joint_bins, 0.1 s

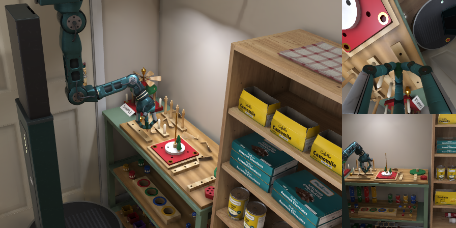R joints 6 -7 108 -30 -73 -126, 392 -83 93, 7 2 -100, -55 84 -2, 14, tips 0 -16 152, 12 7 152, -13 8 151. Torso joints 792. Base. Camera -426 -1694 1193, 44 75 -50, 87 -49 4

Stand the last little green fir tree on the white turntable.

140 136 120 122 119 144 0 128 128 128 129 128 129 128 127 128 128 128 128 128
